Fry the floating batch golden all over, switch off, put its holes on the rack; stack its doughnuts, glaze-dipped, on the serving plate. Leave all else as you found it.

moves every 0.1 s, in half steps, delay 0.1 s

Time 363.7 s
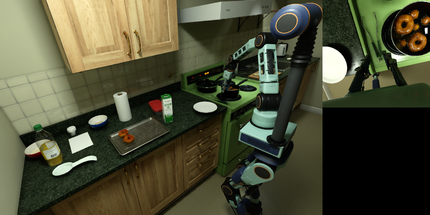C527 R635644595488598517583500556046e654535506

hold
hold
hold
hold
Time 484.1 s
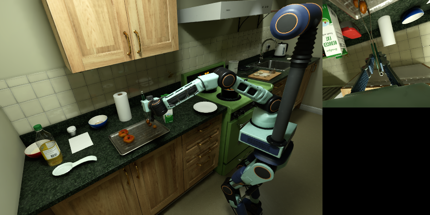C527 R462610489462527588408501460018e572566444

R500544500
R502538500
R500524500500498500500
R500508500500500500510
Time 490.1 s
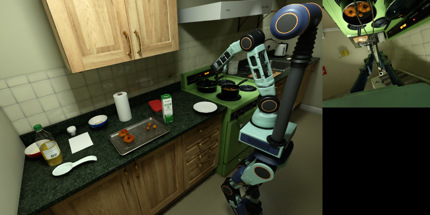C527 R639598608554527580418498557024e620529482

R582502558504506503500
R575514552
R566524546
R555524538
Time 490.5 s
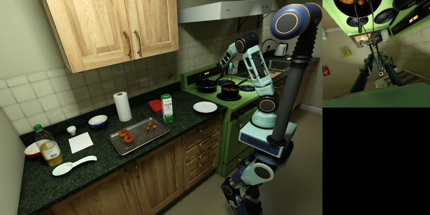C527 R656601620556527578419497559024e617533492

R541518529
R519510514
R505504505
hold
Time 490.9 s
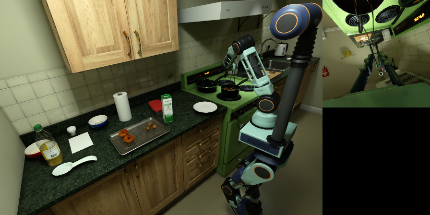C527 R662603624556527578419497559024e617535496

hold
R507502514
R515508526500500498500
R519522528
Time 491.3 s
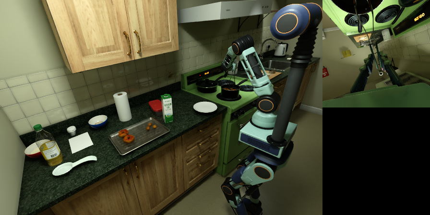C527 R663604627556526578419497559024e616537499

R512536523
R505540513
R499542504
R500538498
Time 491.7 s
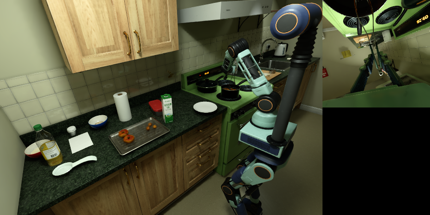C527 R665613630556526578419497559024e613542505

R500532500
R500520500
R498506500
hold
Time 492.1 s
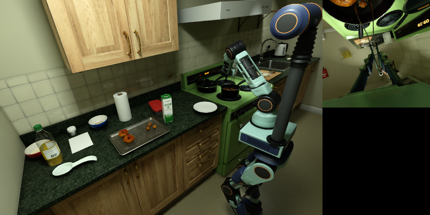C527 R665617630556526578419497559024e612544508

R498498500500500500490
R500500500
hold
hold
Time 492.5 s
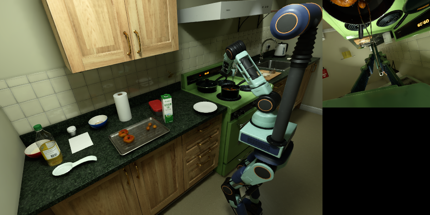C527 R665617630556526578419497559017e612544508

hold
hold
R500496500
R500476500
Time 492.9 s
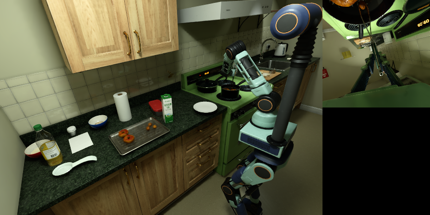C527 R665617630556526578419497559017e612544508

R500452500
R500430500498500500500
R500420500498500498500
R498428502498500498500
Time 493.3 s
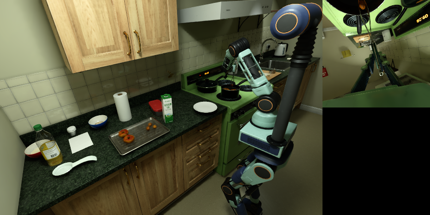C527 R665603630556527578419498559017e616538501

R495444503498500498500
R497470504
R500490502500500498500
hold
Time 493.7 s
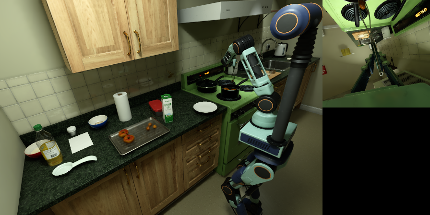C527 R664596631557527578419500559017e618536498

hold
hold
hold
hold
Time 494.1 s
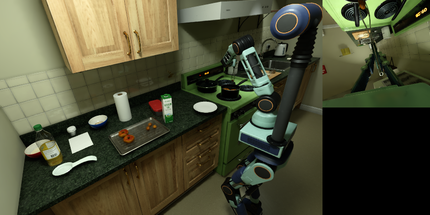C527 R664596631557526578419500559017e618536498

hold
hold
R478500489500498500500
R452498476500496500500
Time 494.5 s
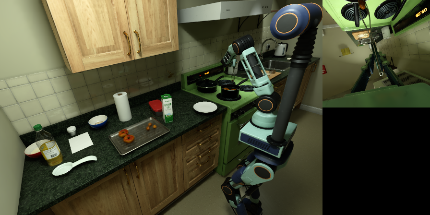C527 R663596630556527578419500558017e618536498

R426494464498492500500
R411494457498490500500
R403496457498490500500
R398496458498490500500
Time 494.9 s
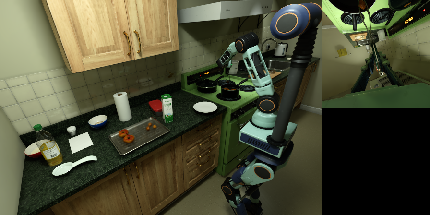C527 R644595621551527582415501552017e618532488

R398498458498488500500e496490460
R398498460498488500500
R398498460498488500500
R396498462498486500500
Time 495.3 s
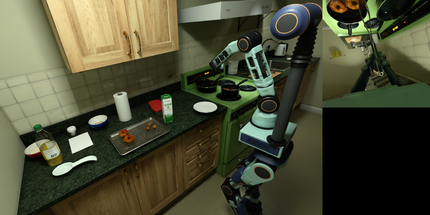C527 R622595612543528586410502544017e618530481

R398498460500486500500
R396498462500486498500
R395500464498486498500
R395502464498486500500
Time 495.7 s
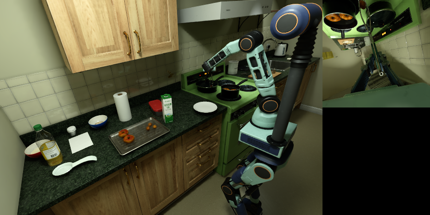C527 R599594603534529590406503535017e616529476

R398502462498486500500
R396502462498486498500
R396502462498486498500
R394502461498484498500
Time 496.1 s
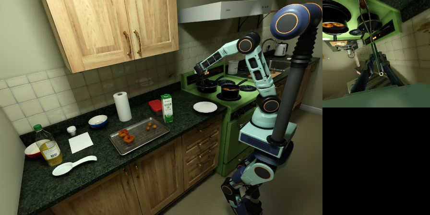C527 R576595594525530592403505525017e611531474

R398502460500484500500
R398504460500484500500
R396504460498484500500
R396504458498484498500
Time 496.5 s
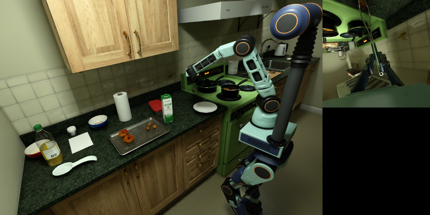C527 R553596585514530594401506513017e605533472

R397504456498484498500
R399506456500484500500
R399506454500484500500
R402506453500484500500
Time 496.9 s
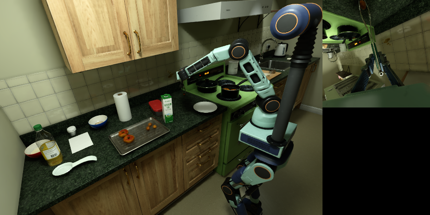C527 R531597575504531595400507502017e598538470

R402504449500484500500
R404504449500484500500
R405506447500484500500
R406508444500484500500
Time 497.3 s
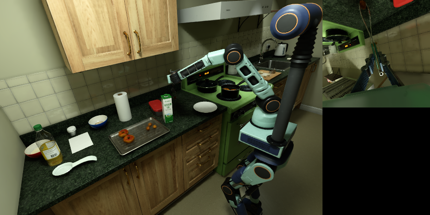C527 R510598564493532595401507490017e591543468

R406506440500484502500
R409506436500484502500
R413506435500484502500
R414508433502484502500
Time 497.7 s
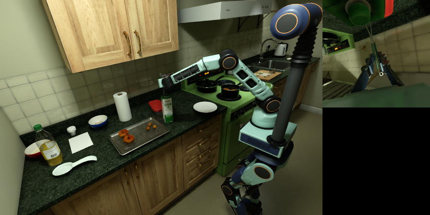C527 R490600550482532593402506479017e583549465

R417508429502486502500
R421508426502488502500
R425506421502488502500
R429506420501488504500
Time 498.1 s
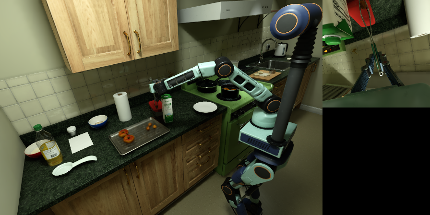C527 R473602533473531591405505470017e576557460

R432508416501488504500
R436508415503488505500
R441508410503490505500
R446510407503492505500
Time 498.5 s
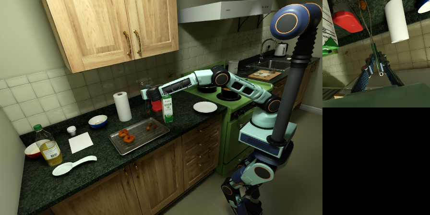C527 R459603514465529589407502463017e570567453

R454520417503492505500
R467532434503494505500
R483542464
R495548487
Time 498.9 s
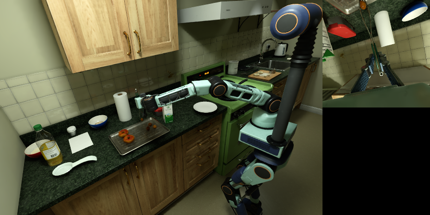C527 R451610500461527588408500460017e565578447

R498546500
R500540500
R500524500
R500508500500498500511
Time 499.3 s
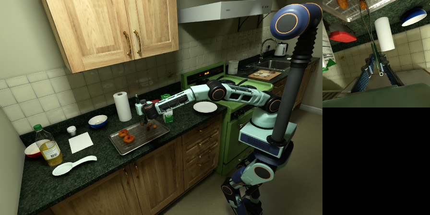C527 R451618499461526588409500460017e564581446

hold
hold
hold
R500496500
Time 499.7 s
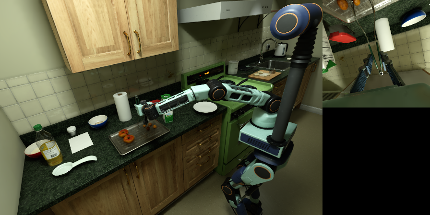C527 R451618500460526588409500459029e564580446

R502482500
R502468500
R500454500
R500448500
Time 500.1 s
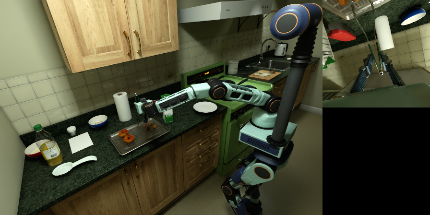C527 R451612500460526588409500459029e565578447

R500454500
R500464500
R500482500
hold
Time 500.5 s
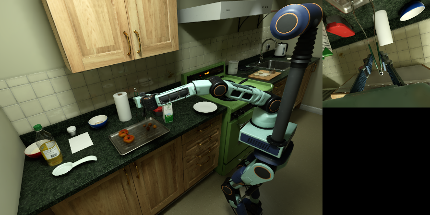C527 R451604500460527588409500459029e566576447

hold
R525500499500504502500
R552498497500508502500
R579490494500512500500
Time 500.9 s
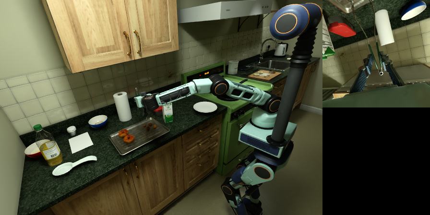C527 R457604499463526589408499461029e569570446

R597492496498516500500
R606494500496516499500
R609494504496518499500
R610494511498520500500
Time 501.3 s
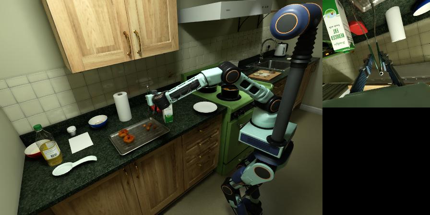C527 R479603499472528592404499471029e581554443

R605496514498520500500
R607494518498520500500
R606494522498520500500
R604494528496520499500
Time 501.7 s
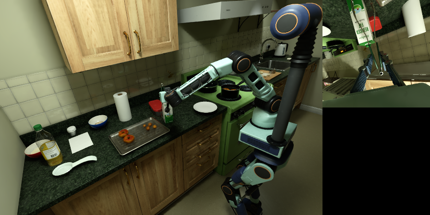C527 R502602503484528595401498484029e592543444

R604496532496520497500
R600496537498522498500
R600496541498522498500
R598496547498520500500
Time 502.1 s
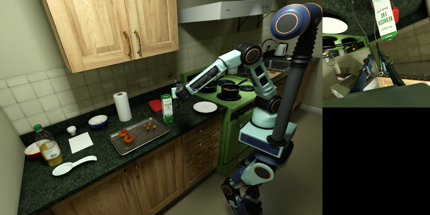C527 R524601511498530595400499498029e602536448

R596494551498520500500
R591496552498520498500
R589498553496520497500
R588496557498520498500
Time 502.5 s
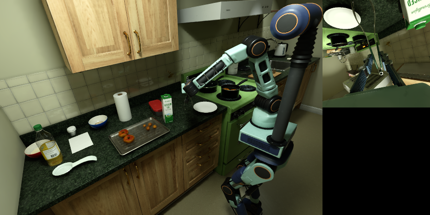C527 R544600523511532594401500512029e610531453

R589496564498522498500
R583498562498520498500
R583498564498520498500
R582496566498520498500
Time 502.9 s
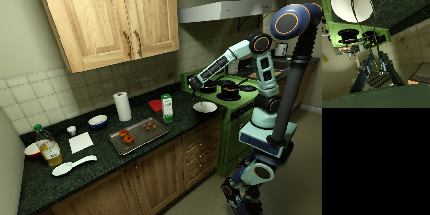C527 R563600537526533591404502527029e617528458

R581496570498520498500
R577498571498518498500
R577498571499518496500e503500513
R577496571499520496500
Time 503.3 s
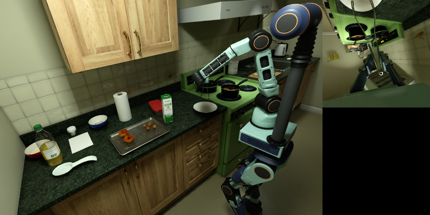C527 R581599553539533586409504540029e620527463

R575498573498520498500
R574498575498520498500
R574498575499518496500
R572498574499518496500
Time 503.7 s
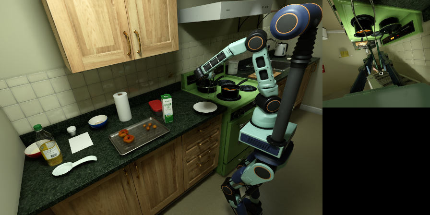C527 R597599569553533578416507554029e617528467

R574496575499520496500
R574498575499520496500
R572498574499520496500
R574498575499520494500
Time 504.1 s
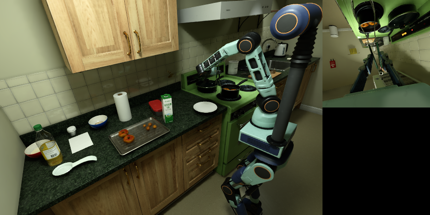C527 R614598586566532568426510566029e611531476

R574498577499518494500
R574498577501520494500
R575498573501520494500
R575498573499520494500
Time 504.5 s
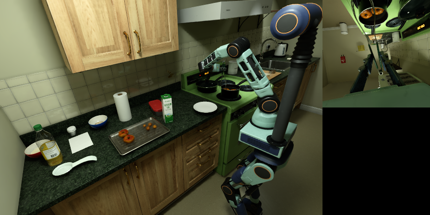C527 R630598603577529557438514577029e604539489

R577498571499520494500
R572508566499516496500
R568520557501514496500
R553530540
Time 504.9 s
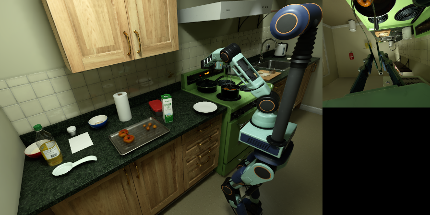C527 R647600617585527545450517585029e601549506

R534534523500500498500
R515520507
hold
R498500500
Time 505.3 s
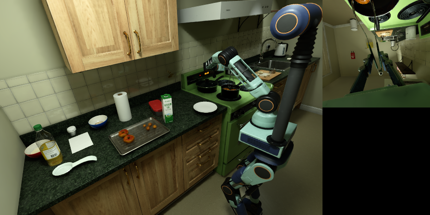C527 R651604621586526544451517585029e601552509

hold
R502500502
R507502518
R513508535498500498500
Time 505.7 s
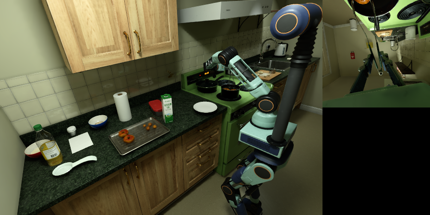C527 R652604622586526545451517585029e601553510

R518520543
R515532536498500498500
R510540519
R503542505496500499500
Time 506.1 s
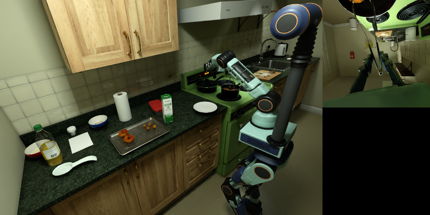C527 R655611629586525544451519585029e601560518

R492534511489500494500
R484524527482500488500
R480524537476500487500
R480524537474500486500
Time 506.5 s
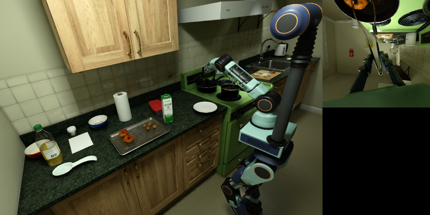C527 R652618634588524540454533582029e601569525

R480526535475498484500
R481528533477498485500
R484524525480500488500
R490518518486500491500
